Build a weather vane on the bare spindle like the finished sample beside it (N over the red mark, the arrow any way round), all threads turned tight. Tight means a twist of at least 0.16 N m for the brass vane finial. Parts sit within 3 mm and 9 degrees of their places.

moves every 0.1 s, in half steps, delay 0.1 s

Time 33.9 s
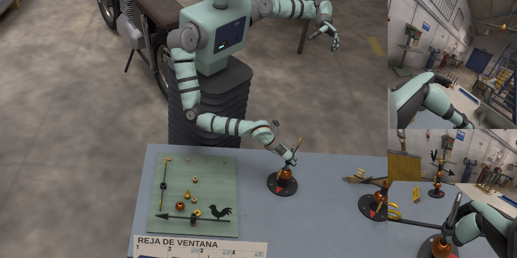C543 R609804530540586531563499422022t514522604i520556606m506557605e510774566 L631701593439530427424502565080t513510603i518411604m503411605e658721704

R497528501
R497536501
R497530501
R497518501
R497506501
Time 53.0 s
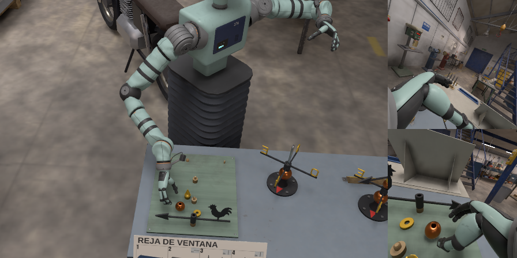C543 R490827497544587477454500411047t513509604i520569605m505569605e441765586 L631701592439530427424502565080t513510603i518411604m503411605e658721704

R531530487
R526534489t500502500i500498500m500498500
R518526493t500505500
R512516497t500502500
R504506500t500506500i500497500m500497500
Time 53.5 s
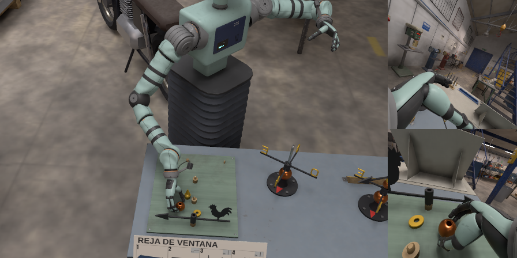C543 R498835493544587477454500411043t513512604i520568605m505568605e451771584 L631701592439530427424502565080t513510603i518411604m503411605e658721704

Rt500499500i500499500m500499500
Rt500499500
Rt500502500i500497500m500497500
Rt500505500i500495500m500495500
Rm500495500
Rt500501500i500495500m500498500
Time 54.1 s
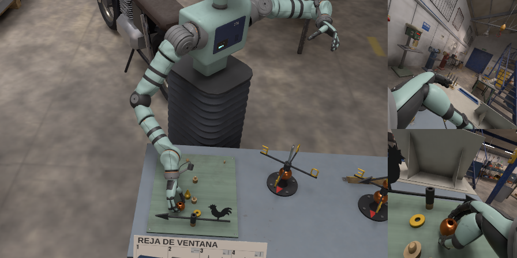C543 R498836493544587477454500411036t513515605i520564605m505564605e452772583 L631701592439530427424502565080t513510603i518411604m503411605e658721704

Rt500503500i500499500
Rt501509499i499497500m500496499
Rt501516497i499495499m500493498
Rt501517496i499493498m500492497
Rt501517496i499491498m500490497
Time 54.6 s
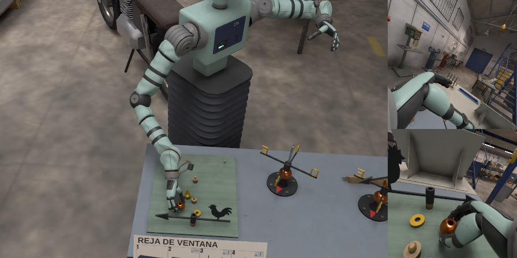C543 R498836493544587477454500411033t513517605i520562605m505563605e452772583 L631701592439530427424502565080t513510603i518411604m503411605e658721704

hold
hold
R499476502
R501454503
R515434506500496500500e473474491
R532420511500490500500
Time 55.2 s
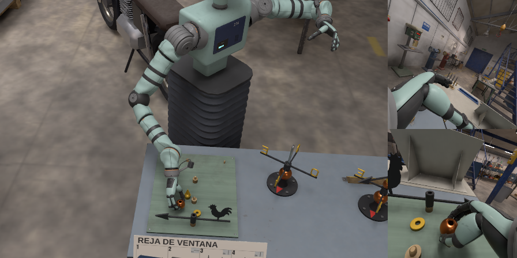C543 R498831493544587477454500411032t513517605i520561605m506562605e450771584 L631701592439530427424502565080t513510603i518411604m503411605e658721704

R557424520500484500500
R577434524501478498500
R584438527501476498500
R585440529500474500500e509486469
R586440528500474500500e514484462
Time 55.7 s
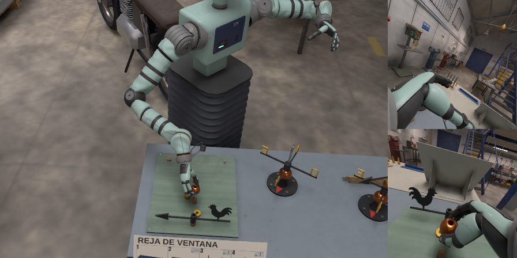C543 R515813499548586484468500405032t513517605i520561605m506562605e447766579 L631701592439530427424502565080t513510603i518411604m503411605e658721704

R584438527501476498500e519488460
R583438529501476498500
R585440529500474500500
R584438527500474500500
R584438527501474498500
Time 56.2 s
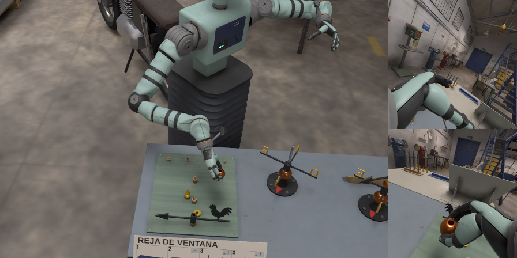C543 R539797506550587495491499400032t513517605i520561605m506562605e453763569 L631701592439530427424502565080t513510603i518411604m503411605e658721704

R586440528501476498500
R584440527500476500500
R583438529500474500500
R583440529501476498500
R583446529501476498500
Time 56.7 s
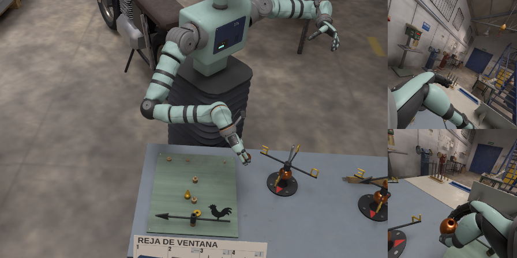C543 R563781514549587507515499401032t513517605i520561605m506562605e468761556 L631701592439530427424502565080t513510603i518411604m503411605e658721704

R582454528500476500500
R571468523500480500500
R559484520501484498500
R557494520501486498500
R561496521500486500500
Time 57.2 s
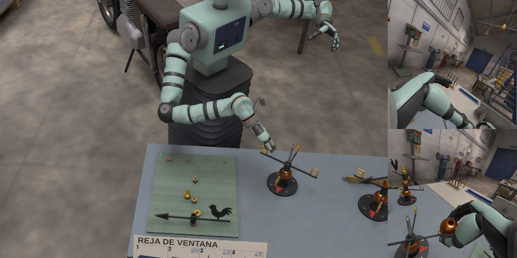C543 R584771521547587517534500406032t513517605i520561605m506562605e485758549 L631701592439530427424502565080t513510603i518411604m503411605e658721704

R562498522500488500500
R561500521501490498500
R547500518499494497500t500517496i500492499
R533500514498496499500
R518498508
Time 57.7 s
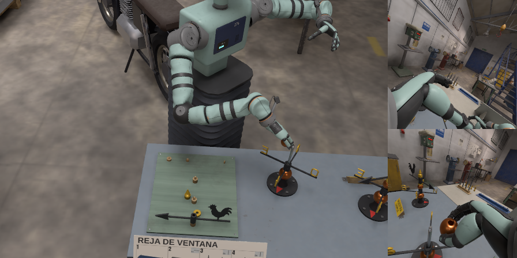C543 R600772526545587522544500410032t513517605i520561605m506562605e500758549 L631701593439530427424502565080t513510603i518411604m503411605e658721704

R505498504
R499496502
hold
hold
hold
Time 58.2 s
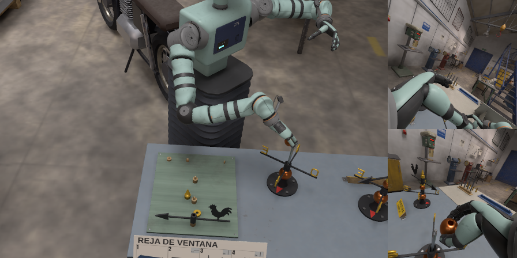C543 R603772527545587522544500410032t512517605i521561605m506562605e502758549 L631701593439530427424502565080t513510603i518411604m503411605e658721704

hold
hold
R496498500
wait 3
R513500510501500498500
R527504518
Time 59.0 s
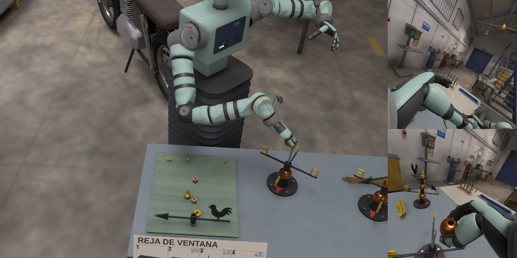C543 R603772527545587522544500410032t512517605i521561605m506562605e502758549 L631701593439530427424502565080t513510603i518411604m503411605e658721704

R528506516501500498500
R521508513
R509508508501500498500t502517496i498492498m499491498
R500508504
R497512501
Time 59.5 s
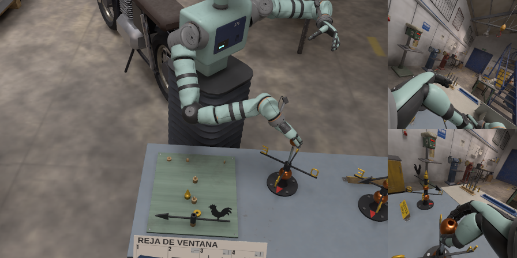C543 R609775530546586523544500410032t512517605i520561605m505562605e507760551 L632701593439530427424502565080t513510603i518411604m503411605e658721704

R497516501
R497518501
R497520501
R497532501
R497546501
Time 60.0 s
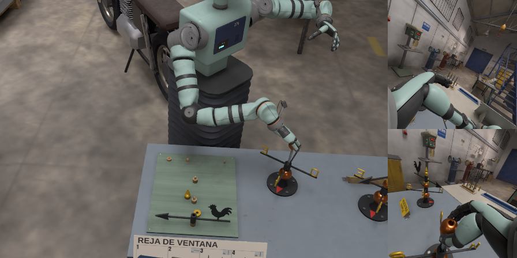C543 R609781530546586523545500410032t513517605i520561605m505562605e507762552 L631701593439530427424502565080t513510603i518411604m503411605e658721704

R497560501
R497570501e496516516
R497564501
R497548501
R497532501
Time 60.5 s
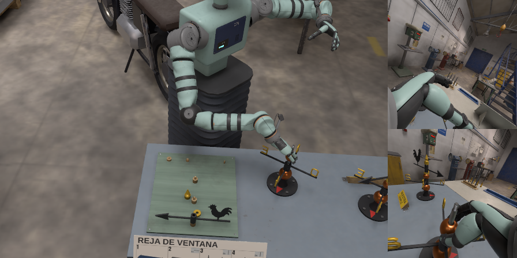C543 R610799530546586523545500411032t513517605i520561605m505562605e505767557 L631701593439530427424502565080t513510603i518411604m503411605e658721704

R497518501
R497506501
hold
hold
Rt500509498i500496499m500496499
Rt499500500i500499500m500499500
